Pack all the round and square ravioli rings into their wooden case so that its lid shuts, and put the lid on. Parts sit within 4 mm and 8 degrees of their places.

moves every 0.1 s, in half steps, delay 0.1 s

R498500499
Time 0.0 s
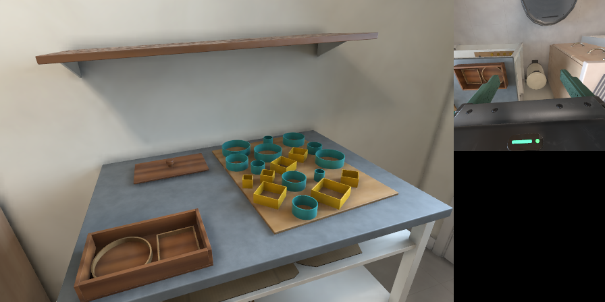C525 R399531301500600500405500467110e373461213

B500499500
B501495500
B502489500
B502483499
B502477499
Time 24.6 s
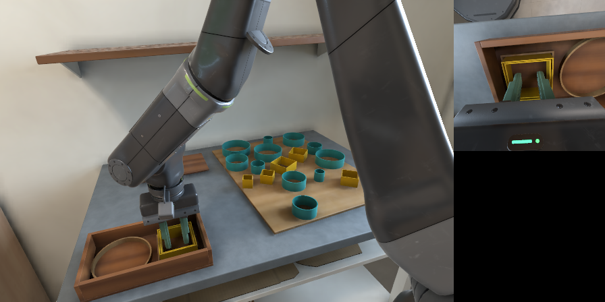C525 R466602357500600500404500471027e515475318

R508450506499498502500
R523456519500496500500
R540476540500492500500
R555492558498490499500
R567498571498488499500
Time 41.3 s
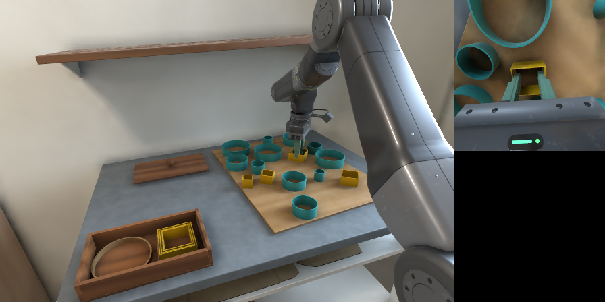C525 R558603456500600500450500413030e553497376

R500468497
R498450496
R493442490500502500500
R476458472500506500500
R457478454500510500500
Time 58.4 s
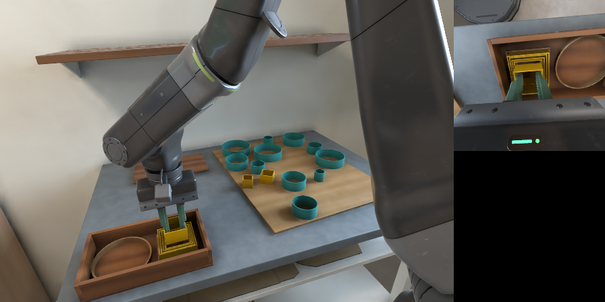C525 R466596357500600500404500472022e519473316

R503512500
R501518498
R503522500
R503524500
R503522500
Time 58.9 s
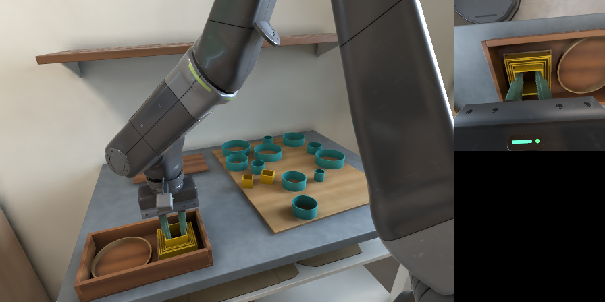C525 R466601357500600500404500472022e515475318

R501516498
R500508500
hold
hold
R503498500
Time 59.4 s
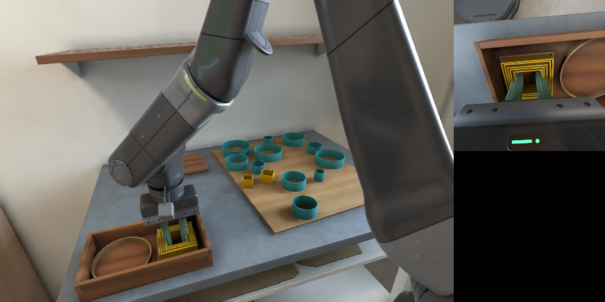C525 R466604357500600500404500472022e514476319

R503498500500500500490
R503498500500500500490
R503498500500500500490
R503498500500500500491
R501500498500500500488
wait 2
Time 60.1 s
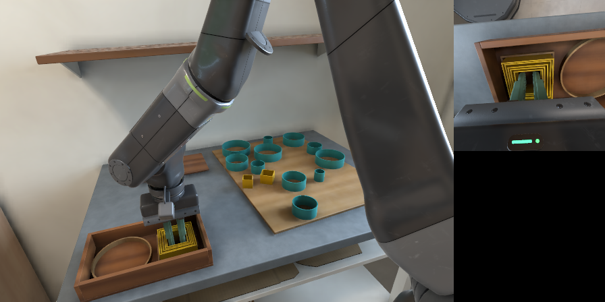C525 R466604357500600500404500472012e513476319

hold
hold
hold
R502498501
hold
R503496500
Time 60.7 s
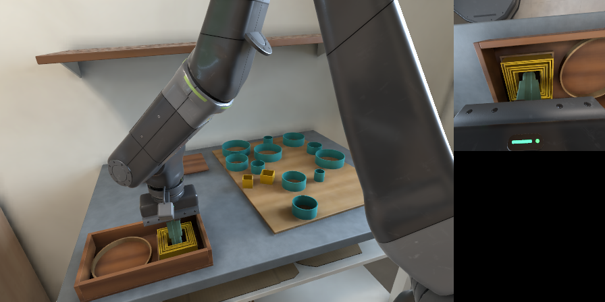C525 R466604357500600500404500472000e514476319

R503484500
R503470500
R506456505
R513450512500504500500
R532466531500510500500
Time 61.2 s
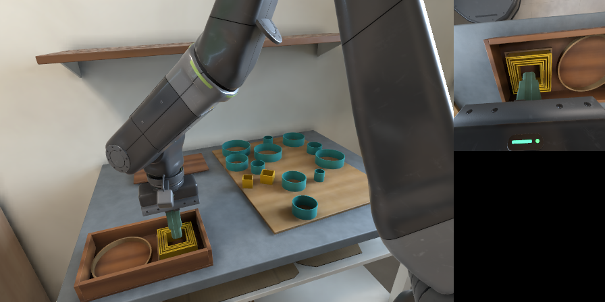C525 R467595358500600500404500473000e519473317

R548486550500514500500
R563496566500518500500
R571498575500522500500
R574498579500522500500
R574498579501522498500
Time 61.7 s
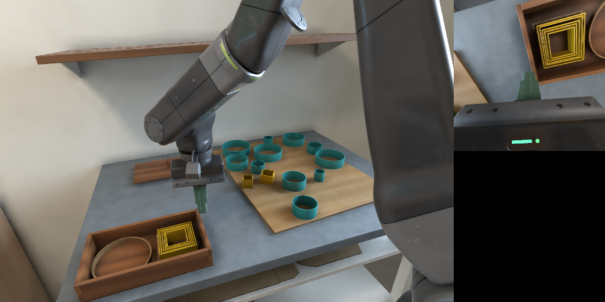C525 R484594376500600499401500490000e527471324

R575500577503522500500
R575500577502522501500
R572498578500522500500
R572498578501522498500
R572500578501522498500
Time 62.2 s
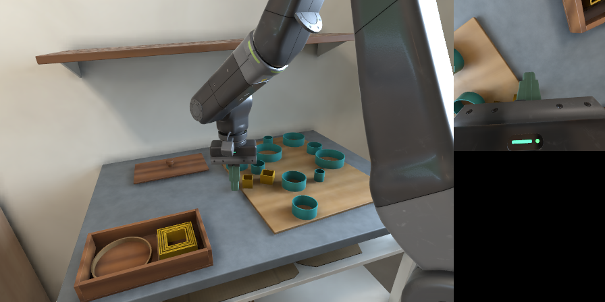C525 R504594397500600499401500511000e533473335

R574498579501522498500
R573500576501522498500
R570500574501522498500
R558500560500518500500
R544504545502512501500
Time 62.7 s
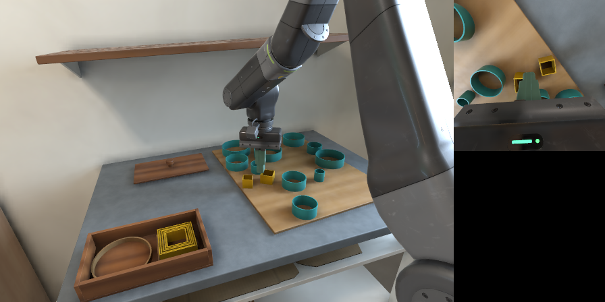C525 R522594417500600499405500530000e539477348

R525508523503506500500
R511510508501504498500
R502506501
hold
hold
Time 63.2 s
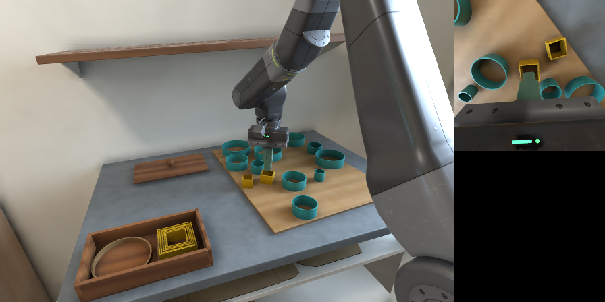C525 R526596421500600500406500534000e540479351

hold
hold
hold
R498498496
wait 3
R501508498
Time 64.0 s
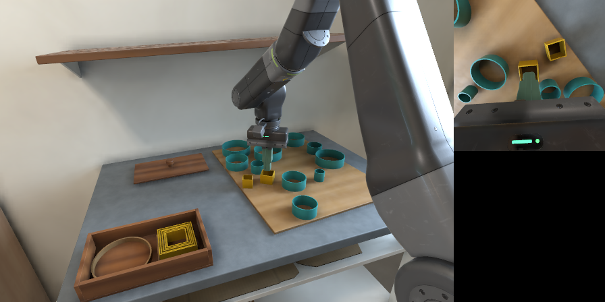C525 R525596421500600500406500534000e539478350

R501518498
R501524498
R501526498
R501524498
R502518497
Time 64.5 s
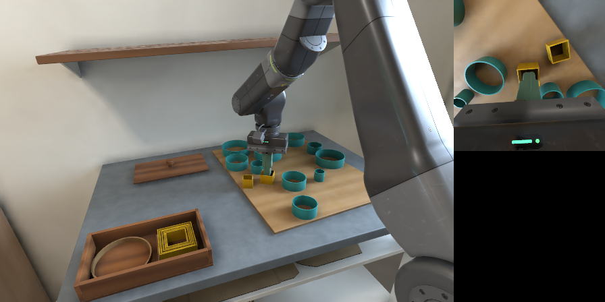C525 R525602421500600500406500534000e538481354

hold
R501502498
hold
hold
R501498498500500500517
hold
